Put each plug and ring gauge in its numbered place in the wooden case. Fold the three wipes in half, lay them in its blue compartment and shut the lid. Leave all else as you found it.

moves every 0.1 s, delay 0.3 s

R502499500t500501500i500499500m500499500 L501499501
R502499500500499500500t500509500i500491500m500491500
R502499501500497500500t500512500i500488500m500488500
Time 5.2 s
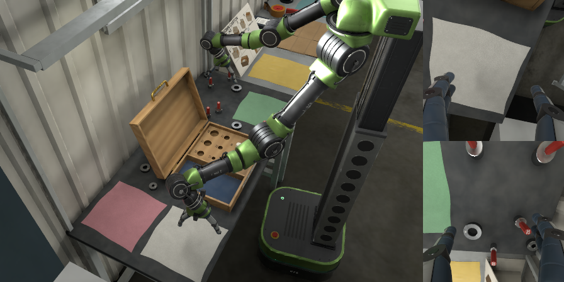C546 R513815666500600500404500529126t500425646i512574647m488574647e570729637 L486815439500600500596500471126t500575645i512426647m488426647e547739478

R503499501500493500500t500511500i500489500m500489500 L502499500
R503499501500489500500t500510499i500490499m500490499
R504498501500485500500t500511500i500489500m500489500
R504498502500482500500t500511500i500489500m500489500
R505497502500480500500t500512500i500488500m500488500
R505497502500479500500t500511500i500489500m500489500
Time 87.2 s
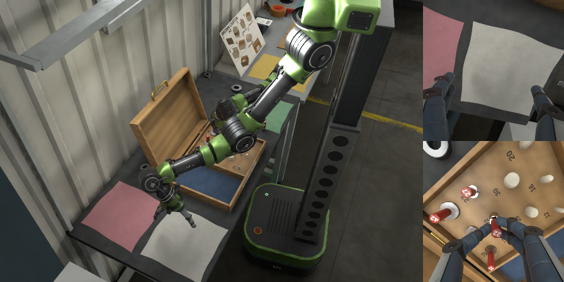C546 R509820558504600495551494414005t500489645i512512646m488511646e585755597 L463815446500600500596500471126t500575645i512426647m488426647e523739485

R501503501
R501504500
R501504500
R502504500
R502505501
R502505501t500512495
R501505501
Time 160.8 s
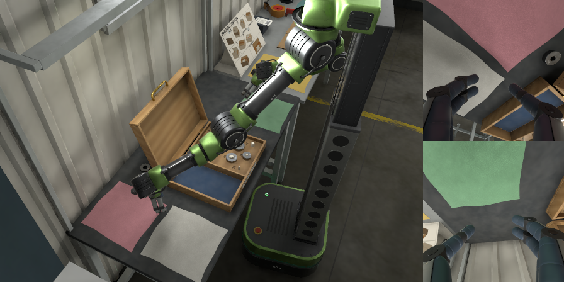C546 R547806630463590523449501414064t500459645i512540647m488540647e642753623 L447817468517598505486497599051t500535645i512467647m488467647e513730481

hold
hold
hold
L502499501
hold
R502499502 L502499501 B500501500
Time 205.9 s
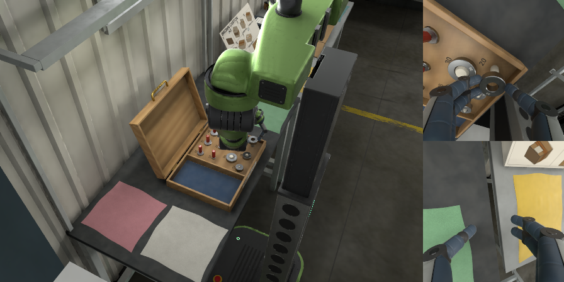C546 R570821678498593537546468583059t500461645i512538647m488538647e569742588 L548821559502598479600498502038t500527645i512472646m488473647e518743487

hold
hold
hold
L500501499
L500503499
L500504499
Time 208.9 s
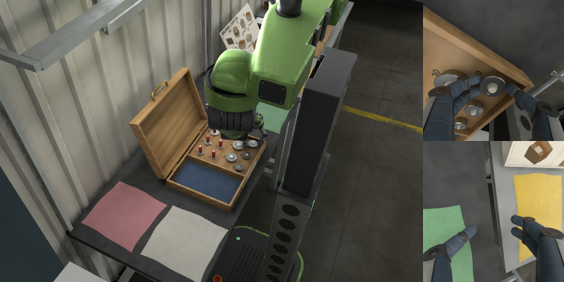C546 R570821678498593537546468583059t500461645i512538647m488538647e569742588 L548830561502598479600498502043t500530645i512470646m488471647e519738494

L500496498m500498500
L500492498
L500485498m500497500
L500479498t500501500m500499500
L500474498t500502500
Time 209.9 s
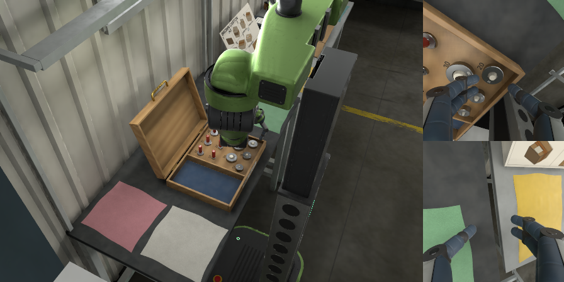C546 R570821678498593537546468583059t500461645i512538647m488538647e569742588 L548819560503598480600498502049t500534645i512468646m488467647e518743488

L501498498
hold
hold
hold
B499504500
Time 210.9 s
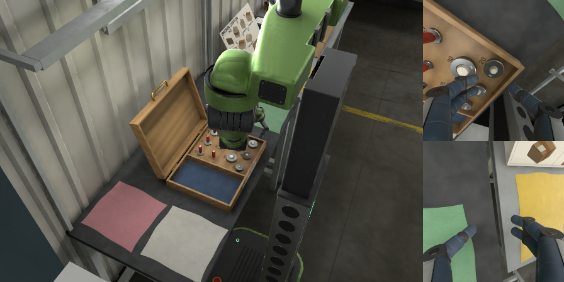C546 R569822675498593537546468583059t500461645i512538647m488538647e568742585 L548818557502598479600498502050t500534645i512467646m488467647e518743485

B494537501
B497521500
hold
hold
hold
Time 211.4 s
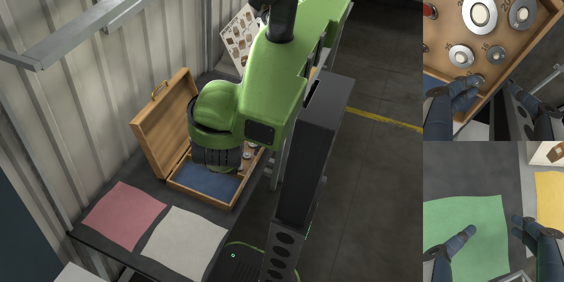C546 R560819648498592538546467582059t500461645i512538647m488538647e560741561 L539816531503598480600498502050t500534645i512467646m488467647e510743461

hold
hold
hold
hold
hold
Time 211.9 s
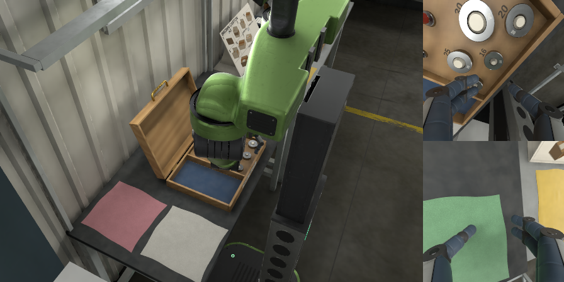C546 R562822652498593537546468583059t500461645i512538647m488538647e560741561 L540818535502598479600498502050t500534645i512467646m488467647e510743461

hold
L501500502
hold
hold
hold
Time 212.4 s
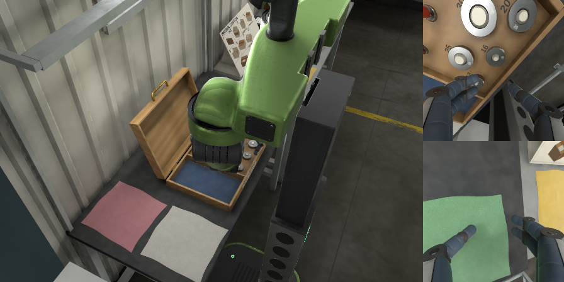C546 R561821651498593537546468583059t500461645i512538647m488538647e560741561 L540817534502598479600498502050t500534645i512467646m488467647e509743461

R497497494500501501500 L497498495501499500500t500505500i500495500m500495500
R494497490 L493498492501498500500
R488496482499503502500 L485499486501495501500
R482494473499505503500 L478498479501493501500
R476491463498506505500 L470498471502490501500
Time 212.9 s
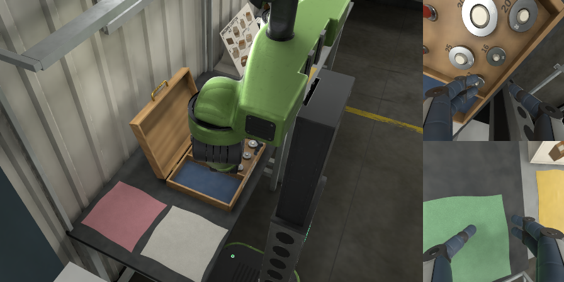C546 R560820650498593537546468583059t500461645i512538647m488538647e560742560 L539817533503598480600498503054t500536645i512465646m488465647e509743460

R471489457498507506500 L465497465502489501500
R469489454498508506500 L463497462502488501500
R469490453498508506500 L462497463502488501500
R469491453498508507500 L462497463502487502500
R469491453498508507500 L462497464503487502500
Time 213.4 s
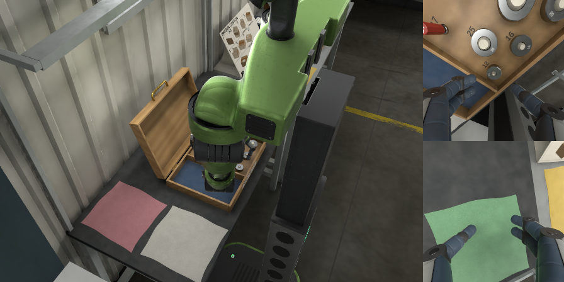C546 R551818637495593535554473579059t500461645i512538647m488538647e557750548 L528816523504598483599499515059t500538645i512462646m488462646e505751446

R469490453498508507500 L462497463503488502500
R468490453497508507500 L462497463502488502500
R469490453497508506500 L462497463502488502500
R469491452497507506500 L462498464502488502500
R472492451497506504500 L463499465502488502500
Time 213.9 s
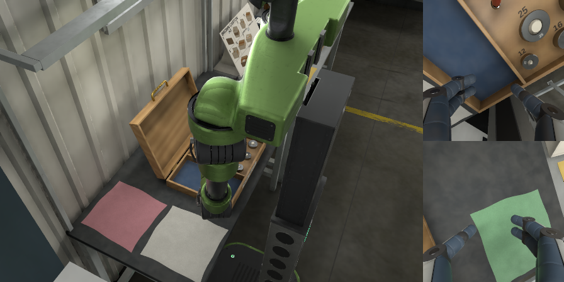C546 R538814618491594534566480573059t500461645i512538647m488538647e553757527 L511815508505599488594499533059t500539645i512462646m488462646e501758425

R473494451496504503500 L464500465502488502500
R476496449495503501500 L465501466502488502500
R478498448493501499500 L465502467502488502500
R480499447493500498500 L465503468502488502500
R480500447493500498500 L466504468501488502500
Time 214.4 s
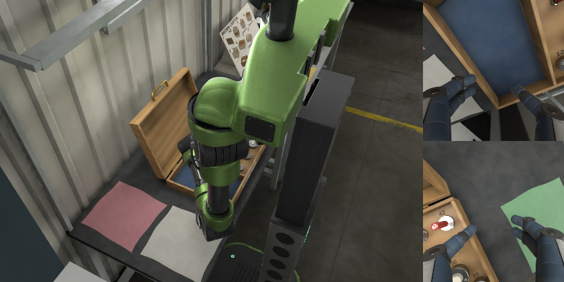C546 R524811596489595529574488567059t500461645i512538647m488538647e553759505 L494815492505600492586500551059t500539645i512462646m488462646e503759406

R480500447493500498500 L466504469501488502500
R480500447492500497500 L466504468501488502500
R481500447492500497500 L466504468501489503500
R481500446492500497500 L466504468501489503500
R481500447493500498500 L467503469501489503500
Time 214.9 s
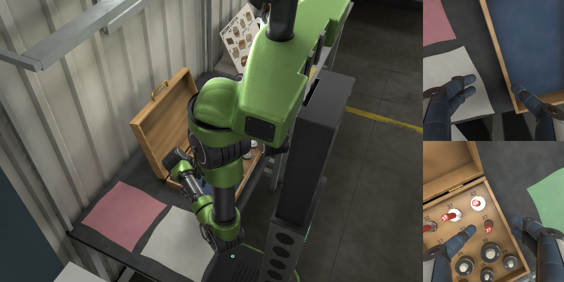C546 R515811573492598519574492567059t500461645i512538647m488538647e557758492 L479817479504600495576500565059t500539645i512462646m488462646e509759398

R480499447493500498500 L467503469502488502500
R480500447492500498500 L466503469502488502500
R481500447492500498500 L467504469501488502500
R482501447493499498500 L469504472501489502500
R484501447494498498500 L473504475500491502500
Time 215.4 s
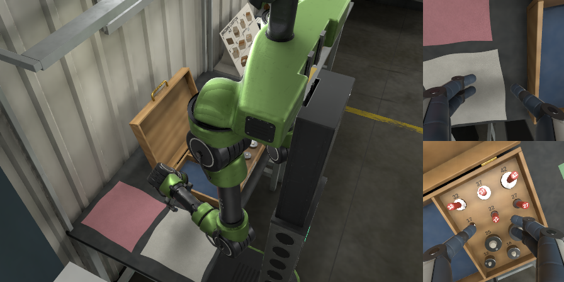C546 R506811551497600509573496568059t500461645i512538647m488538647e566756484 L464818466502600499564499577059t500539645i512462646m488462646e516758396

R488502446495497499500 L480504480500493502500
R491503445496496500500 L486504484500494502500
R494504444497495501500 L492504488
R496505443498495502500 L495503491500497501500
R498505443498494502500 L497503493
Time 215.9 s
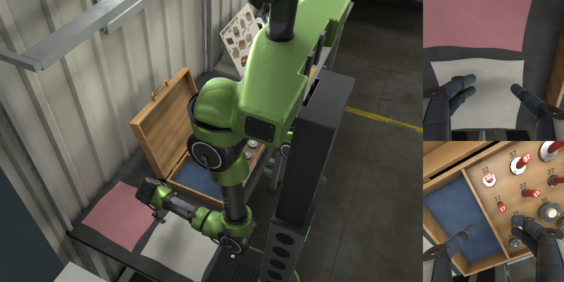C546 R500812528500600501571499570059t500461645i512538647m488538647e579753485 L453820457500600500553499585059t500539645i512462646m488462646e518758399

R498505443498494502500 L498503494499498500500
R497505444498494501500 L498504494499498500500
R497506444498494501500 L498504494499498500500
R496506444498494502500 L498504494500498500500
R497505443498494502500 L498504494500498500500
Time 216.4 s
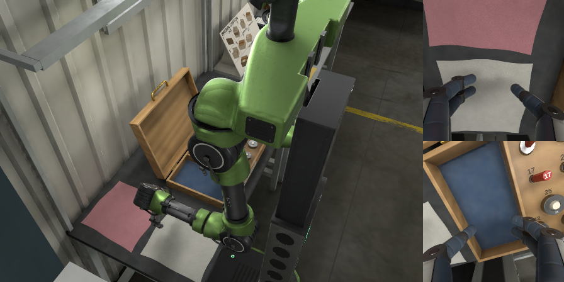C546 R498814504499600499565501576059t500461645i512538647m488538647e593750495 L451822453500600500550500587059t500539645i512462646m488462646e519758400

R497505443498494502500 L498504493500498500500
R497505443498494501500 L498504493500498501500
R496505443498494501500 L498503493499498501500
R496505442498494501500 L498503494
R496506442498494501500 L498504494500498500500
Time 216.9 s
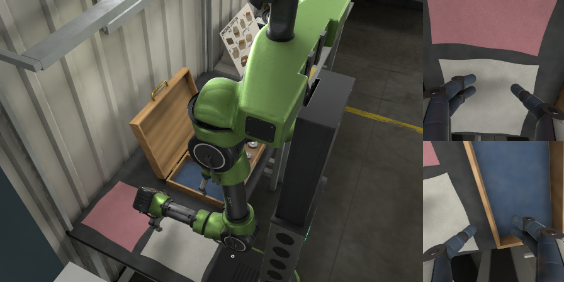C546 R497816483498600497559503580059t500461645i512538647m488538647e593750511 L450823451500600500548500588059t500539645i512462646m488462646e520757400

R496507442499494501500 L498504495
R496508443500495500500 L499504496500499500500
R496508443501495499500 L500504498
R495509443502496499500 L500504499
R495510444502496499500 L500504499
